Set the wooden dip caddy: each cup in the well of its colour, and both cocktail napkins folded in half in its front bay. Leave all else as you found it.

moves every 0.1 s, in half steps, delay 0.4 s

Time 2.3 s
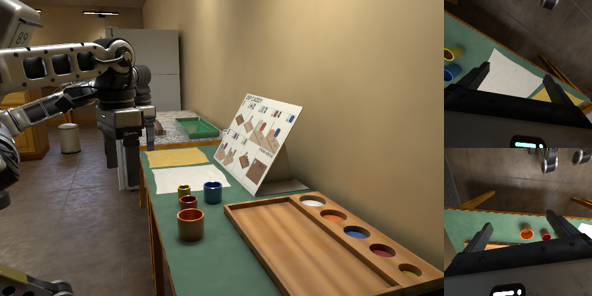C516 R452555395500600500441500581110e407511339 L437568494500600500441500581110e376531529

hold
R500494500 L500494500
R500482500e500482500 L500482500e500482500
R500464500e500464500 L500464500e500464500
R500452500e500456500 L500452500e500454500
R500450500e499456503 L500450500e499454498
R500458500e498458501 L500456500e499458498
R500460500e500460500 L500460500e500462500
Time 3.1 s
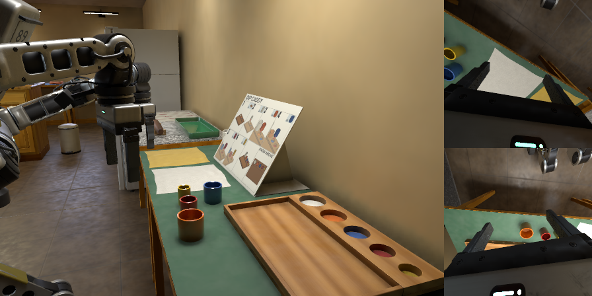C516 R452552395500600500441500581110e407510339 L437565494500600500441500581110e376529529

R500464500e501462497 L500466500e501464502
R500476500e503468497 L500476500e500468504
hold
hold
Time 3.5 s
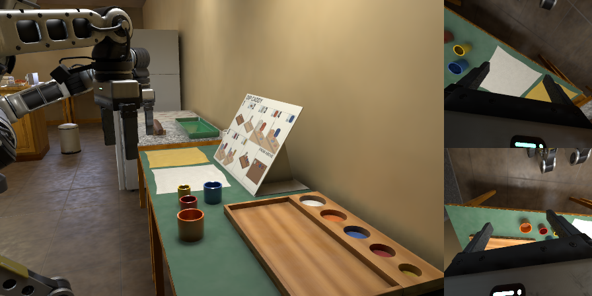C516 R452542395500600500441500581110e407500339 L437554494500600500441500581110e376519528

hold
hold
hold
B500500497
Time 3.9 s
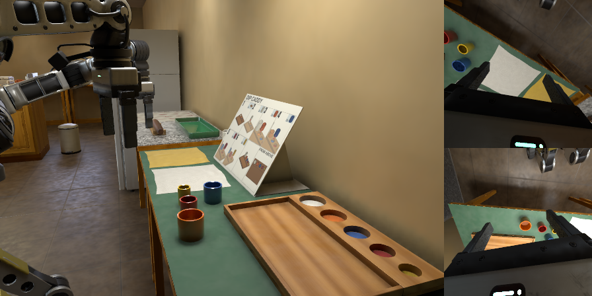C516 R452538395500600500441500581110e408494339 L437550494500600500441500581110e376513529

B501500485
B502500468
R501500497 L501500497 B502500452
B503500443
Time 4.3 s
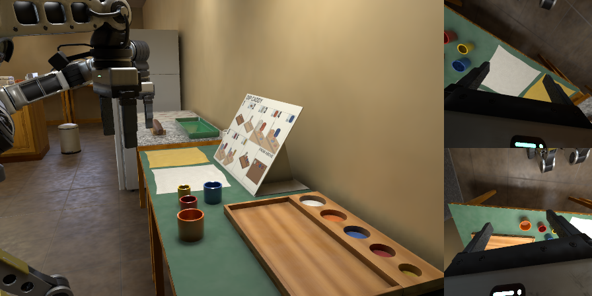C516 R452538395500600500441500581110e407494339 L437550494500600500441500581110e376513529

B503500440
R500500500 B503500445
L500500500 B502500457
B501500474
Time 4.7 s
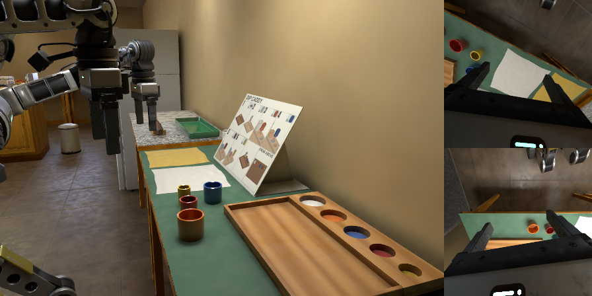C516 R448538383500600500450500587110e399494334 L443550484500600500450500587110e385513526

B502500490
R500498504 L500500504 B510500495
R502500504 B522500490
B535499481
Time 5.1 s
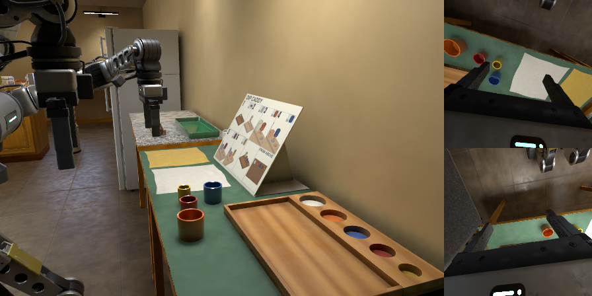C516 R440538368500600500464500593110e383494326 L451550468500600500464500593110e400513518

B546499474
R501500497 L501500497 B555498470
B560498467
B562498465
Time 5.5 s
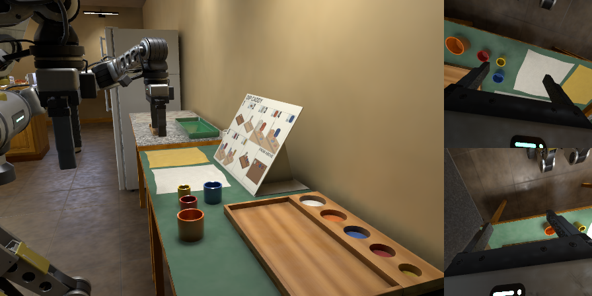C516 R444538368500600500466500594110e384494327 L457550468500600500466500594110e407513518

B562498465
L500500500 B559498467
B553499471
B544499476
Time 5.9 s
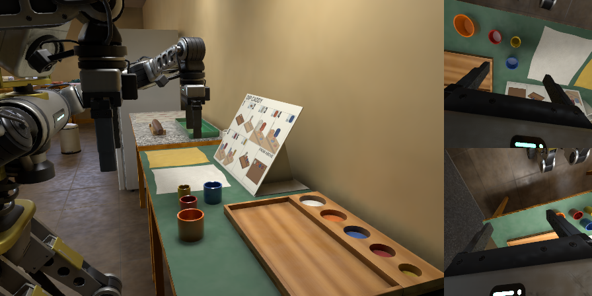C516 R460538366500600500475500597110e396494331 L483550465500600500475500597110e436513519

B533499481
R498500501 B520499488
B508500495
hold
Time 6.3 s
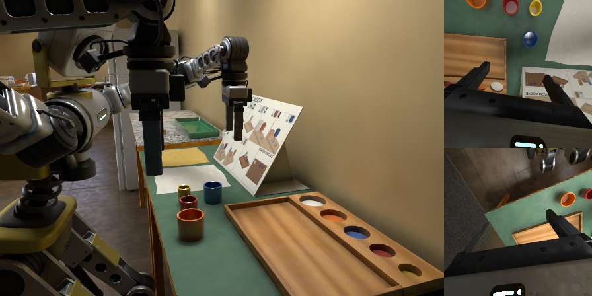C516 R477538363500600500485500599110e410494334 L510550459500600500485500599110e468513518

R498498501
hold
hold
hold
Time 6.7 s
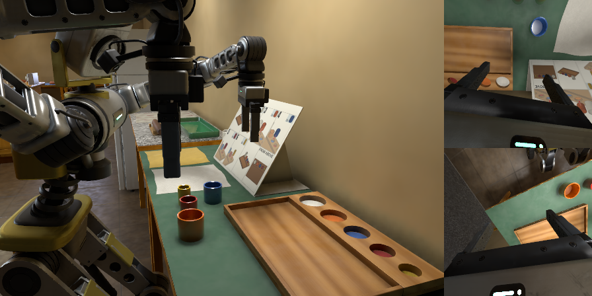C516 R482538362500600500488500599110e416494335 L517550456500600500488500599110e481513516

hold
L496502515498494501488e494492520
L489504534496486502500e486486543
L480508559495478502500e482496572
L476510579491470504500e475508592
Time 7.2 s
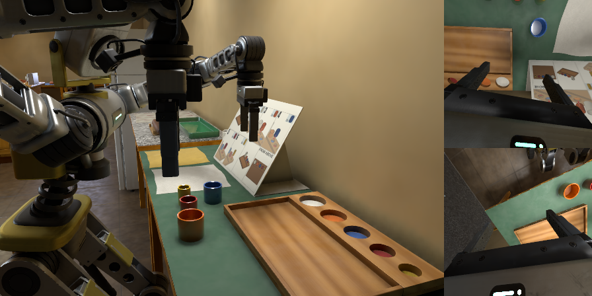C516 R482538362500600500488500599110e416494335 L517550456500600500488500599110e481513516

L474512588489464505500
L474512588491464504500
L473512587491466504500
L472512589491464504500
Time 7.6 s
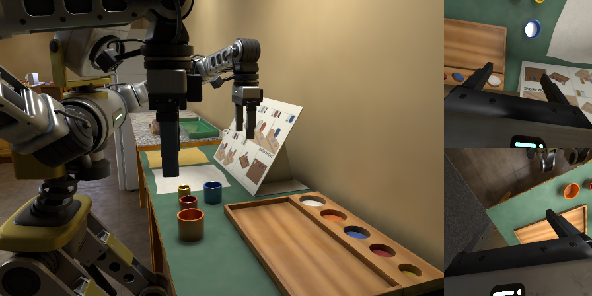C516 R482538362500600500488500599110e416494335 L514552466499600497475503597098e479512525

L473512591491464504500
L474512588491464504500
L474512588489464505500
L474512588489466505500e425518562
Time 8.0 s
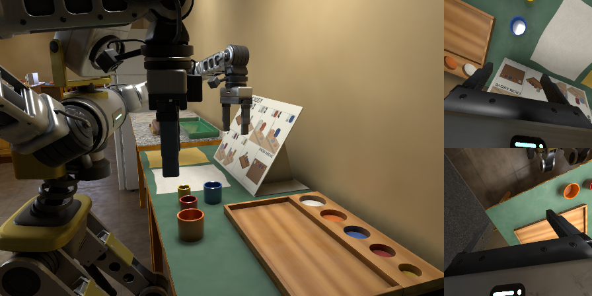C516 R482538362500600500488500599110e416494335 L508554485499599488450509586098e470516546

L474512590492466506500
L474510590492464506500
L474512590491464504500
L474512588491466504500
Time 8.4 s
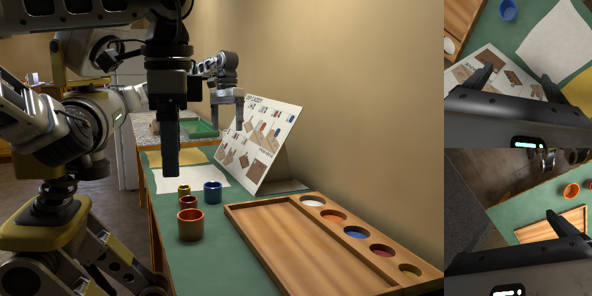C516 R482538362500600500488500599110e416494335 L502557505500598480428514568098e456522564

L474512588491466504500
L476512589491464504500
L474512590491464504500
L474510590491464504500
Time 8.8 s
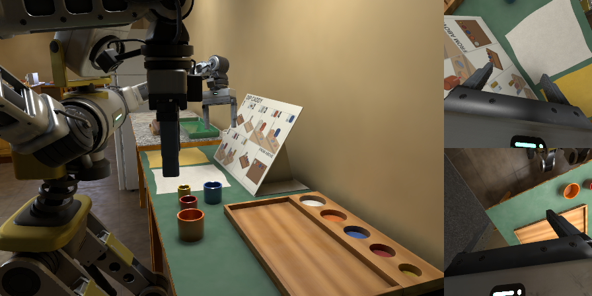C516 R482538362500600500488500599110e416494335 L497559525503596473412516545098e438526575

L474510590491464504500
L476512589491464504500
L476512589491466504500
L479512590491466504500
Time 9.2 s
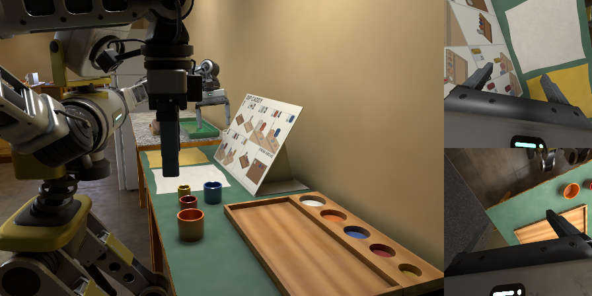C516 R482538362500600500488500599110e416494335 L491562544509594468403515519098e422531580

L488512586491464504500
L499512581491464504500
L515514574491464504500
L531514569493464503500
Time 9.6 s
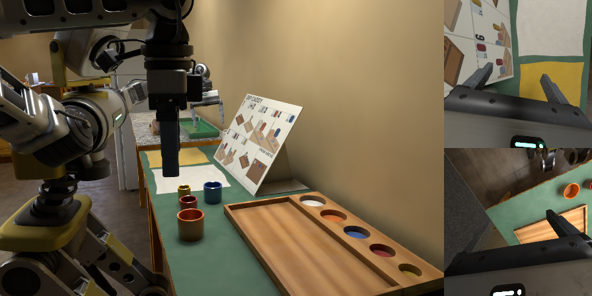C516 R482538362500600500488500599110e416494335 L486564564515592464401513491098e409535581

L549514561493466503500
L564512555491466504500
L575512545493468503500
L577512536495472502500e578488489
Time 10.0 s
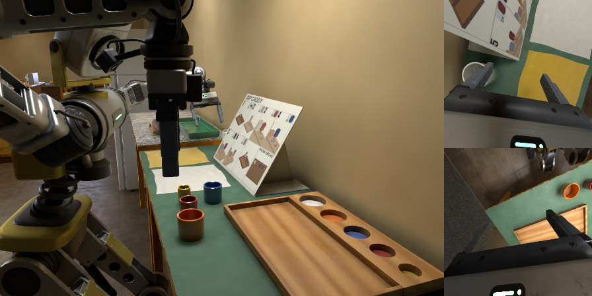C516 R482538362500600500488500599110e416494335 L487567581523590462407508464098e407535581

L565510524495478502500e569486487
L547504516496484502500
L524502509
hold
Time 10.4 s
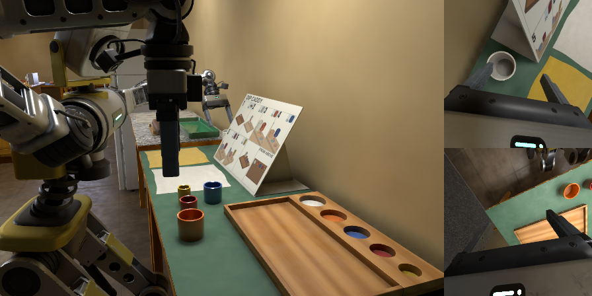C516 R482538362500600500488500599110e416494335 L501570593529588462419502442098e420534580

L502500499
hold
L502502499
L501516497
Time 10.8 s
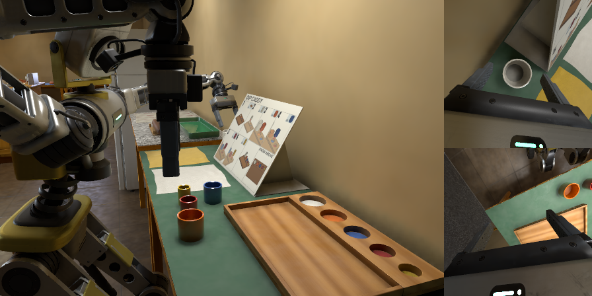C516 R482538362500600500488500599110e416494335 L509571596532587463425499434098e431532578

L501534497
L499554498
L501564497
L500554496
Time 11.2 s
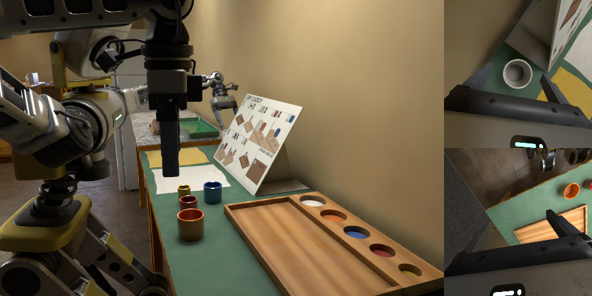C516 R482538362500600500488500599110e416494335 L509572596532587463425500434098e431532578

L501538497502500499488
L502520499
L500508500500500500460
L500502500500500500460
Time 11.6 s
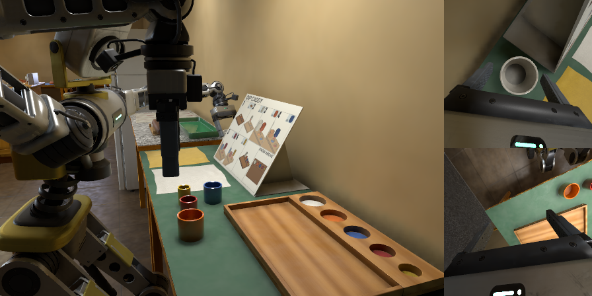C516 R482538362500600500488500599110e416494335 L509583595532587463424500434098e430536578

L500504500500498500490
L500504500500500500490
L500504500500500500490
hold
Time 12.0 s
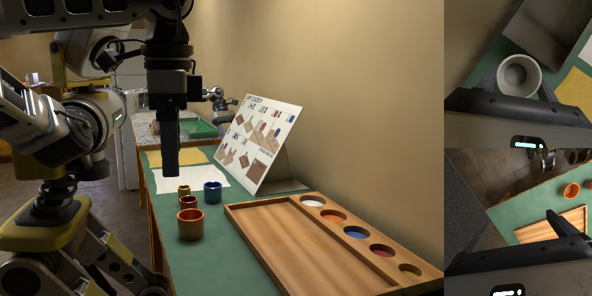C516 R482538362500600500488500599110e416494335 L509587595532587463424500434069e430537578

hold
hold
hold
L500488500
L497468499
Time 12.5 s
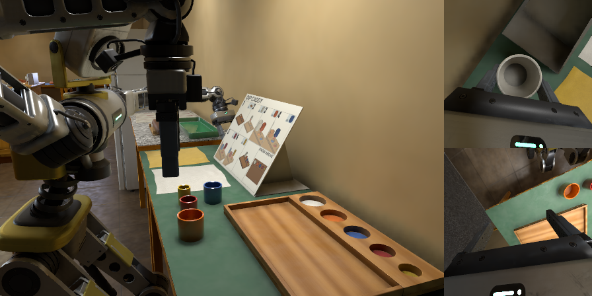C516 R482538362500600500488500599110e416494335 L509587595532587464425501434069e429537578

L480440494
L453424488
L426436482
L408460475
L404472462
L413476447498498501500
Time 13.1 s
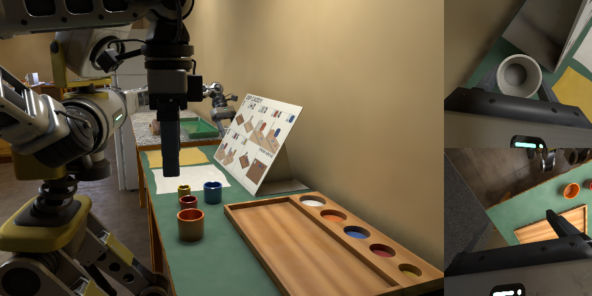C516 R482538362500600500488500599110e416494335 L508581594532588464425500434069e427536579

L443480425498492501500
L475486404498488501500
L506492395498488501500
L526498396498488501500
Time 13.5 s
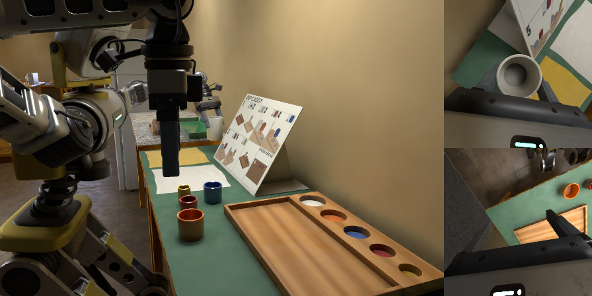C516 R482538362500600500488500599110e416494335 L489570589533588464425501434069e406536580

L535500397498486501500
L537500396497486499500
L538498398499486498500
L538498398500486500500
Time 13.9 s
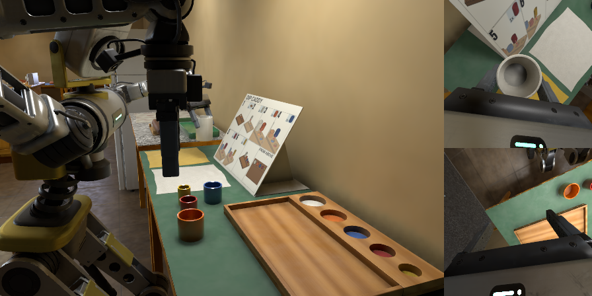C516 R482538362500600500488500599110e416494335 L483567570535588467431501428069e394537579

L538500398500486500500
L538498398499486498500e579488500
Re500496500 L536498399497486499500e588482496
L536498399498486501500e599480487
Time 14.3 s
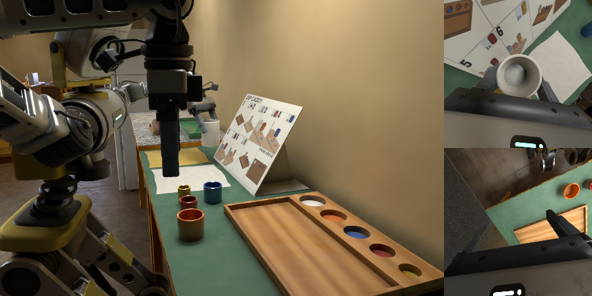C516 R482538362500600500488500599110e416494335 L490567548539587471439500421069e401536580

L536500399500486500500
L536498399500484500500
L536498399498484501500
L536498399497486499500
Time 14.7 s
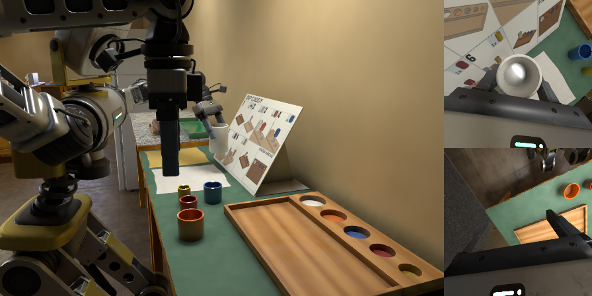C516 R482538362500600500488500599110e416493335 L499567525542587475447500415069e418533580

L536500399499486498500e602476435
L536500399500486500500
L537498400500486500500
L536498399499486498500
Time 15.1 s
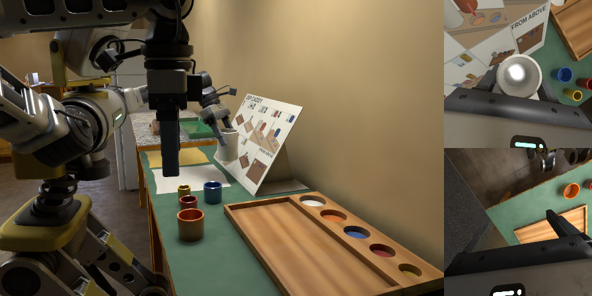C516 R482538362500600500488500599110e416494335 L507567503544588480457500410069e443530573

L536498399499486498500
L537498400500486500500
L549500408500486500500e549488399
L564502417499488498500e538492404
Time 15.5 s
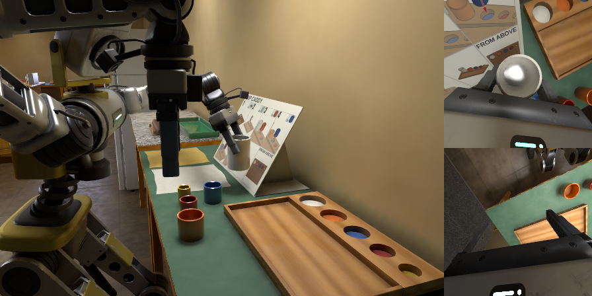C516 R482538362500600500488500599110e416494335 L515568481545588484467500406069e464525557

L581504440499490498500
L595508462497494499500
L605510486
L608510502500500500500
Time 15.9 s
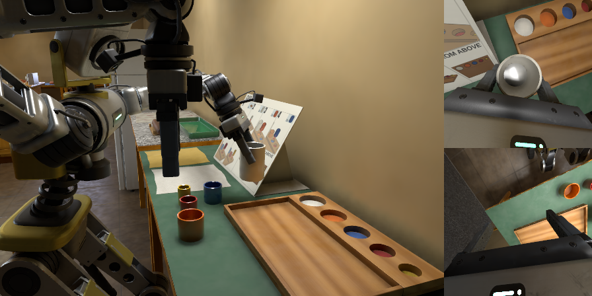C516 R482538362500600500488500599110e416494335 L524568459547588490478501403069e479523534

L605514510
L595520512
L561528510
L527530508
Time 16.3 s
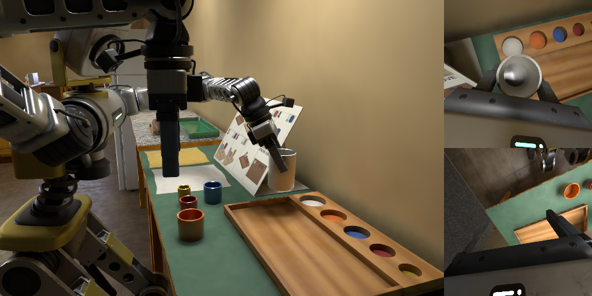C516 R482538362500600500488500599110e416494335 L543569449548588492483500401069e484525518

L509520505
hold
hold
hold
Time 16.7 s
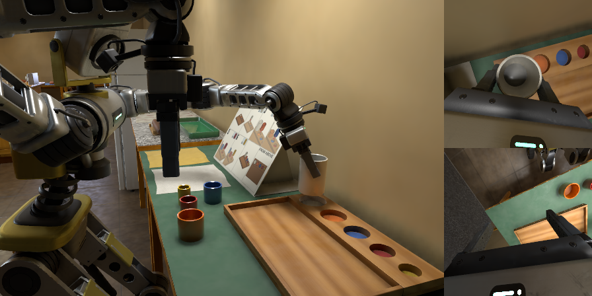C516 R482538362500600500488500599110e416494335 L562574450547588492483500401069e485530506

hold
L501508502
L501516502
L501524502
L500528500
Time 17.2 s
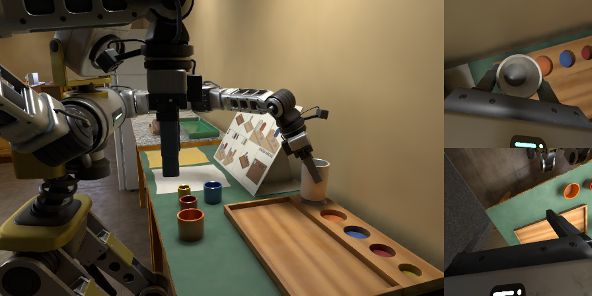C516 R482538362500600500488500599110e416494335 L563577451548588492483500402069e485531506

L498526501
L498520501
L501510502
hold
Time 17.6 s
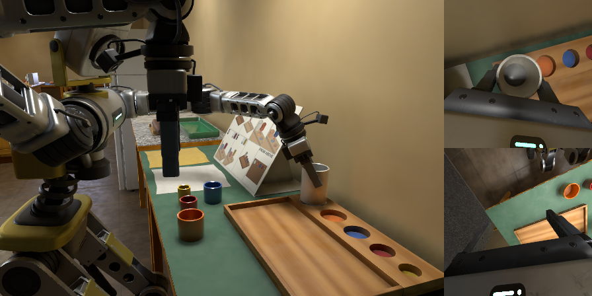C516 R482538362500600500488500599110e416494335 L563581451548588492483500401069e485533506

hold
L500504500500500500513
hold
hold
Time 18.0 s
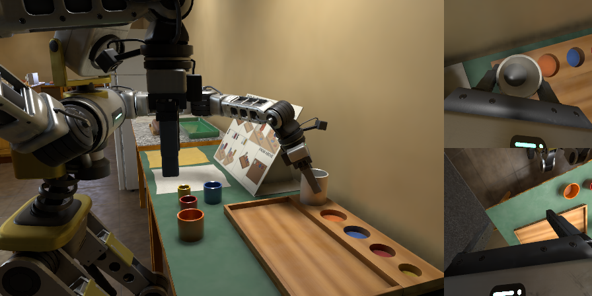C516 R482538362500600500488500599110e416494335 L563584451548587492483500402069e485535506

hold
hold
hold
L496484502
L492464501
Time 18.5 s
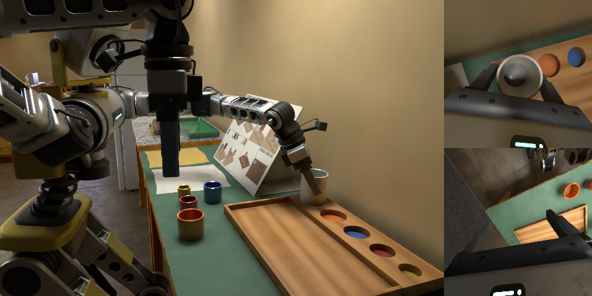C516 R482538362500600500488500599110e416494335 L563585451548587492483500402082e485535506

L484434503
L473416503500502500500
L448426506503514501500
L422450513506526504500
L408472515507532506500
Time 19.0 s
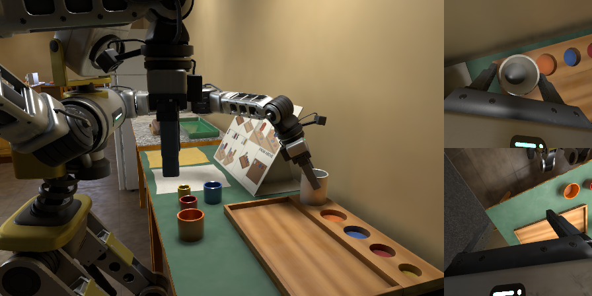C516 R482538362500600500488500599110e416494335 L562579452548587492483500402082e485533507

L406486515509534505500
L410496520510536507500
L418498528510538507460
L429498538508536508460
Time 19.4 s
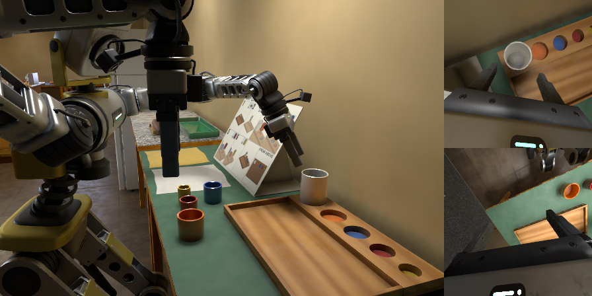C516 R482538362500600500488500599110e416494335 L549565454546588488470503405082e484525517

L439498545508536508462
L448498551510538507500
L455498557510538507500
L460500564508536508500
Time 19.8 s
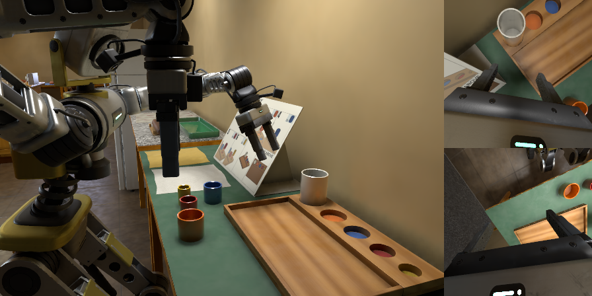C516 R482538362500600500488500599110e416494335 L530564459539591483446507416063e480523532

L464500566508536508500
L468500567509536505500
L469498568509536505500
L467498569510536507500
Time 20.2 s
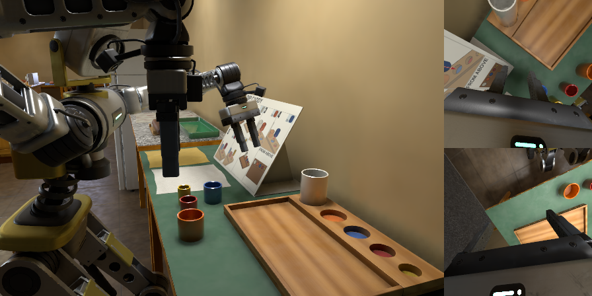C516 R482538362500600500488500599110e416494335 L519563471529593479425509435041e473524545

L467500569510536507500e459500540
L469498568509536505500
L467498569509536505500
L467498569510536507500
